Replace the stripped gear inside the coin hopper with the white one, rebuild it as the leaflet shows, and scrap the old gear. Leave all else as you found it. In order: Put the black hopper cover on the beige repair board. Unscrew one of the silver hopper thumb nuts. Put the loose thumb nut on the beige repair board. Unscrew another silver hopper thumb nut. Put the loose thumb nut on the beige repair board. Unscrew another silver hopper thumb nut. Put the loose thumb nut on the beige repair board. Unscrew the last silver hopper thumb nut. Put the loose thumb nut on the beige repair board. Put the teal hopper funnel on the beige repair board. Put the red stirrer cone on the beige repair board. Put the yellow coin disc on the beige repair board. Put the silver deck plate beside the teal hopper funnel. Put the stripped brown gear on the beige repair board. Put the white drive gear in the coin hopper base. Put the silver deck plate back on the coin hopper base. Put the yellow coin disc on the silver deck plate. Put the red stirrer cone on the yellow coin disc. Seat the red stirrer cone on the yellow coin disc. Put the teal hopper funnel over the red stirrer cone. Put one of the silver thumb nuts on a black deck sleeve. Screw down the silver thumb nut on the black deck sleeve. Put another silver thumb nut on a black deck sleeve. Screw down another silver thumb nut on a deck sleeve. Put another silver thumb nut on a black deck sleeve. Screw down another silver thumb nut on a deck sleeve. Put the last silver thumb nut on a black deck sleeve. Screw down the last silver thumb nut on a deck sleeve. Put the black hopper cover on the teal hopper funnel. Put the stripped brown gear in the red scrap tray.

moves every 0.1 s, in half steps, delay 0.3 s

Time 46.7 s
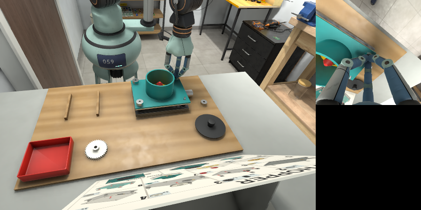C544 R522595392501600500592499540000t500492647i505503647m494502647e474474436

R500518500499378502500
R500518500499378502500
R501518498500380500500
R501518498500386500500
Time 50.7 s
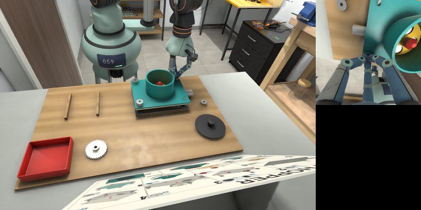C544 R522595392500600500400500490000t500491647i506503647m493502647e474474436

R499518502499380502500t500508496
R499518502500380500500
R500518500500380500500
R500518500499382502500t500508496i489494494m512495494
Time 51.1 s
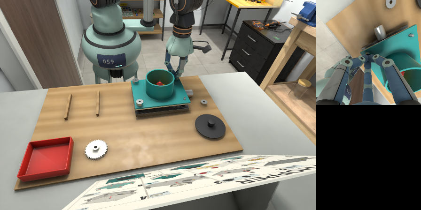C544 R522595392500600500445500416000t500492647i506503647m494502647e474474436

R499518502499380502500
R497518501499380502500
R498518499499378502500
R498518499499380502500
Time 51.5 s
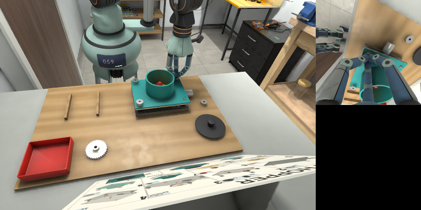C544 R522595392500600500519500402000t500492647i506503647m494502647e474474436

R498518499499378502500
R498518499499378502500
R498518499501380503500
R498518499499380502500
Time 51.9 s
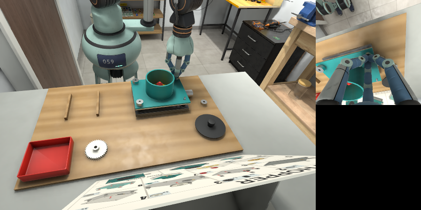C544 R522595392501600500589499454000t500492646i506503647m494502647e474474437

R498518499499380502500
R498518499499380502500
R498518499499380502500
R498518499499378502500
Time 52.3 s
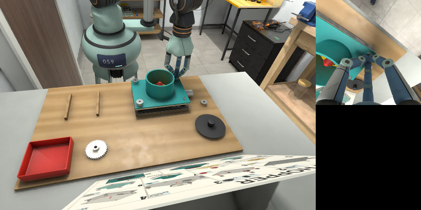C544 R522595392501600500586499550000t500492646i506503647m494502647e474474436

R498518499499378502500
R499518497499378502500
R499518497500378500500
R500514500500394500500
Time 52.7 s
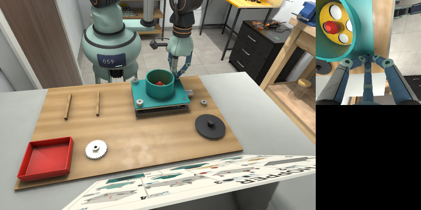C544 R522594392500600501527499596000t500492647i506503647m494502647e474474436

R500496500500478500500
R500478500500566500500
R500478500500608500500i489494494
R500492500500618500500
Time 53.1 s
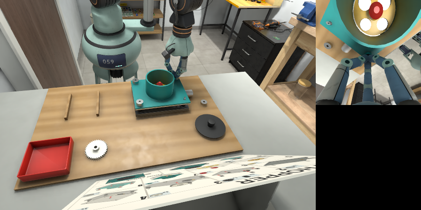C544 R522594392500600501454499589000t500492647i506503647m494502647e474474436

R501502498500618500500
R501504498502620501500
R500504500502620501500
R500504500500618500500
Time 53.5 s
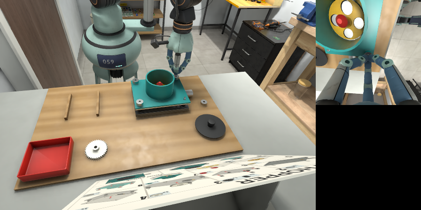C544 R522592392500600500540500592000t500492647i506503647m494502647e472473438

R500504500500618500500t500505498i493497497m507497497
R500504500501620498500i494497497
R500504500501620498500t500505498m507497497
R499504502502618501500
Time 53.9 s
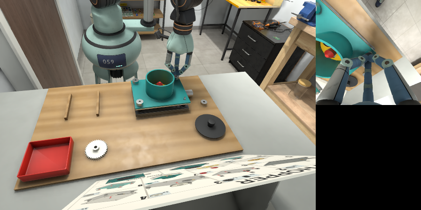C544 R522592392500600500597500526000t500492647i506503647m494502647e473473437

R499504502502618501500m507497496
R500504500501618498500
R500504500501618498500m506497496
R500502500502620501500i494496496
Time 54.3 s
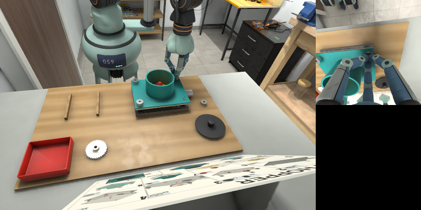C544 R522593392500600500580500441000t500492647i506503648m494503648e473473437

R500500500502618501500
R500500500500618500500
R500500500501618498500
R500500500501618498500i495496497
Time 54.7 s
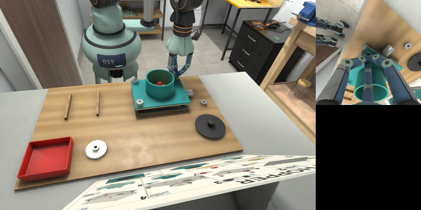C544 R522594392500600501515501401000t500492647i506503647m493503647e473473437

R498500499500618500500
R500500500500618500500t500504498
R500500500502618501500
R500500500503618499500
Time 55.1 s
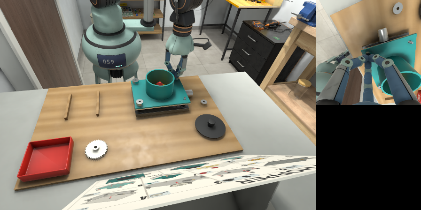C544 R522593392500600500425500434000t500492647i506503647m493503647e473473437

R500502500500618500500
R500500500500608500500
R500500500500570500500
R500500500500524500500m505497497
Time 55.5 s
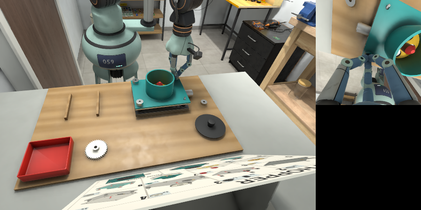C544 R522593392500600501400500506000t500491647i506503647m493503647e473473437

hold
hold
R500512500500450500500i495497497
R500522500500400500500
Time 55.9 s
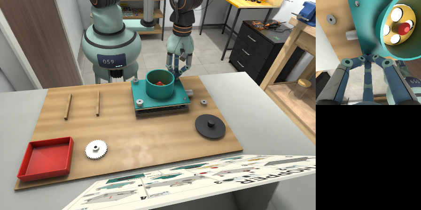C544 R522594392500600500411500546000t500491647i506503647m493502647e473473437

R500518500500382500500
R500518500499380502500t500507496i492495495m510495495
R499518502499380502500t500508496i491494494m511495494
R499518502500382500500i490494494
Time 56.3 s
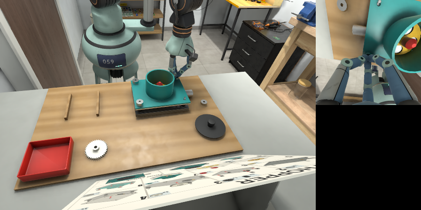C544 R522594392501600500400501501000t500492647i506503647m493502647e474474436

R500518500500382500500
R500518500499380502500i490494495
R500516500499380502500m511495495
R498516499499382502500t500508497i489494495m512495495
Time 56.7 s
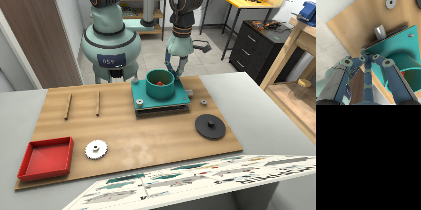C544 R522594392501600500445501417000t500492646i506503646m493502646e474474436

R498518499500380500500
R497518501500378500500
R498518499499380502500
R500518500499380502500
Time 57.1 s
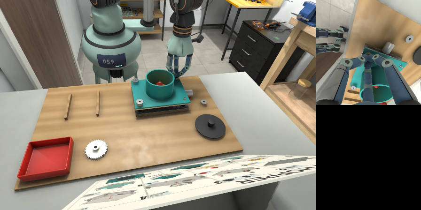C544 R522594392501600500530500405000t500492647i505503647m494502647e474474436

R500518500499380502500
R498518499499380502500
R498518499499380502500
R498518499499380502500
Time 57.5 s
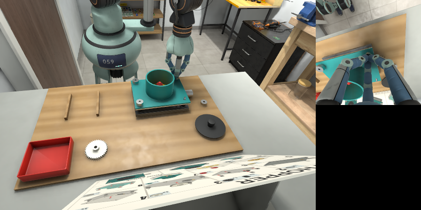C544 R522594392501600500593499464000t500492647i505503647m494502647e474474437

R500518500499380502500
R500518500499380502500
R498518499499380502500
R498516499500392500500
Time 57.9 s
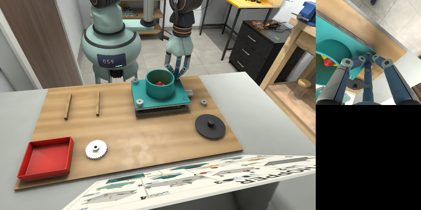C544 R522594392501600500586499551000t500492647i505503647m494502647e474474436

R500504500500470500500
R500494500500552500500
R500492500500590500500
R500494500502598501500
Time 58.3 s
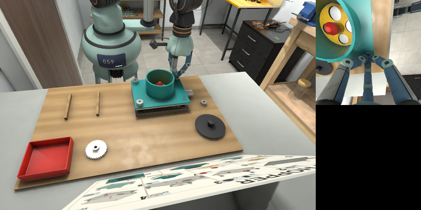C544 R522594392501600501538499593000t500492647i505503647m494502647e474474436

R500498500502598501500
R500500500500596500500i489494493
R500500500500598500500
R500500500500598500500
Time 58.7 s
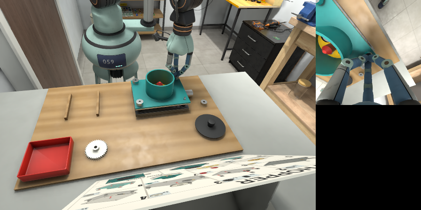C544 R522593392500600501591500542000t500492647i506503648m494502648e473473437

R500500500501598498500t500506497i493496496m508497496
R500500500503590499500t500504498i494497497m506497497
R498500499502558501500t500499499i499500498m501500498
R500500500500520500500t500490499i509505499m492505499
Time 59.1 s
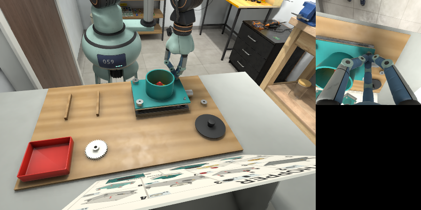C544 R522593392500600500596500471000t500492647i506503648m494502648e473473437

Rt500485499i515508499m486509499
Rt500487500i514508500m487509500
hold
Ri503503500
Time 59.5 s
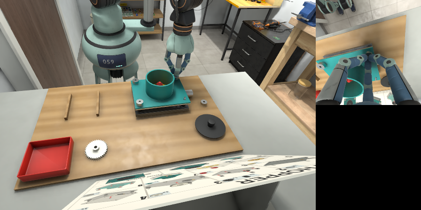C544 R522593392500600501585500447014t500483646i512507646m488506647e473473437

Ri501501500
R500502500
R500510500
R500518500
R500520500
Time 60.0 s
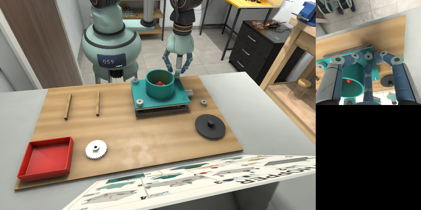C544 R522593392500600501585500447032t500476647i521512647m479512647e473473437

R500518500
hold
hold
hold
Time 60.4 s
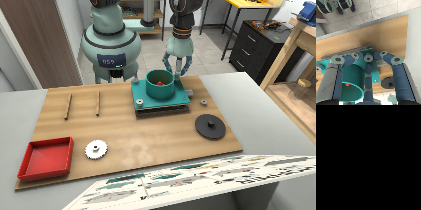C544 R522596392500600501585500447032t500476647i521512647m479512647e474475436

Rt500505500i496497500m505497500
hold
Rt500505500i495498500m505497500
Rt500505500i495498500m505497500
Rt500505500i495498500m505497500
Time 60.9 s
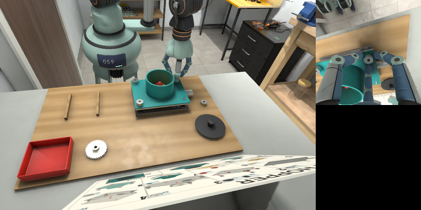C544 R522597392500600501585500447028t500478647i519511647m481511647e475475436

Rt500501499i498499499m502498499
Rt500505497i493496496m507496496
R500502500t500509495i488493493m513493492
Rt500511495i486492492m515492491
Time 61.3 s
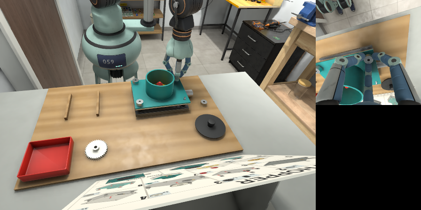C544 R522597392500600501585500447020t500482647i516509647m484509648e475475436

Rm514492492
R500500500500476500500
R500500500500436500500
R500500500500408500500
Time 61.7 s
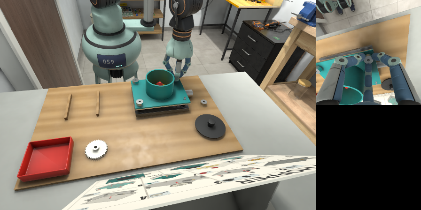C544 R522597392500600501585500447018t500483646i515509646m486508646e475475435

R500500500499398502500
R499496502497422501500
R499492502500462500500
R500490500
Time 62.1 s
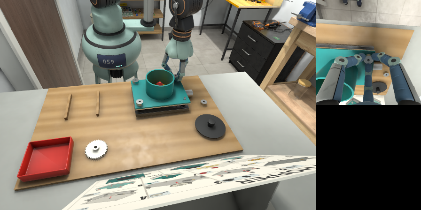C544 R522597392500600501600500495018t500483646i515509646m486508646e475475435

R500488500500500500500
R500490500
hold
Rm514494493
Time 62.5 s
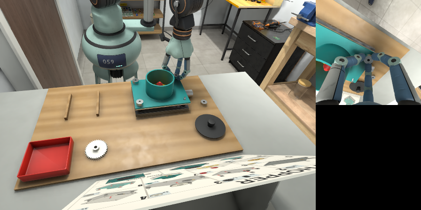C544 R522596392500600501598500521018t500483646i515509646m486508646e474474436

hold
hold
R503480503500512500500
R511464506500528500500
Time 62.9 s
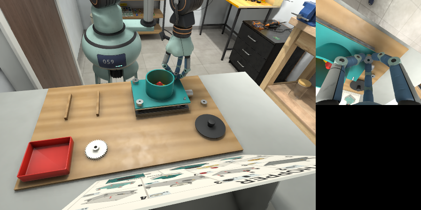C544 R522595392500600501598500521018t500483646i515509646m486508646e474474436

R523472512500556500500
R537486516500584500500
R542496518503596499500
R542500518503596499500
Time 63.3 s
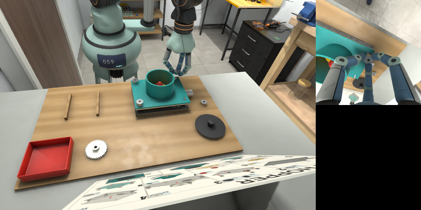C544 R524590393500600500600500506018t500483646i515508646m486508646e473472439

R541506518500598500500
R541514518500598500500
R535524516501600498500
R527534513501600498500
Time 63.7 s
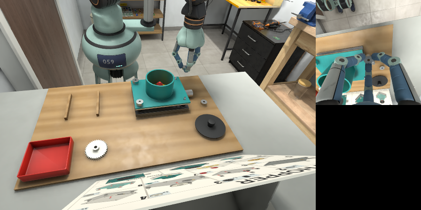C544 R533589397500600501580501440018t500483646i515508646m486508646e478474439

R520540509501598498500
R515544507501594498500
R509548505501574498500
R506550502500548500500
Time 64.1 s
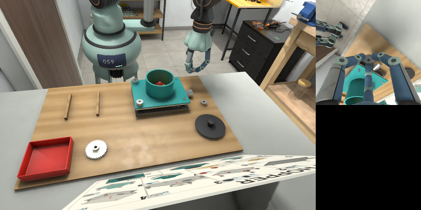C544 R540595400500600500518500402018t500483646i515508646m486508646e484478438

R502546501500524500500
R500534500t500508496i489494494m510495495
R500516500t500503499i496498499m503498499
R500504500500500500500t500499500i501500500m499501500
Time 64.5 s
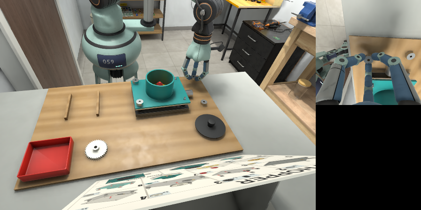C544 R541604401500600500472500404018t500483646i515508646m486508646e487482436

Rt500497500i503501500m498501500
R500500500t500495500i504502500m496502500
Rt500492500i506504500m493504500
Rt500495500i504503500m495503500
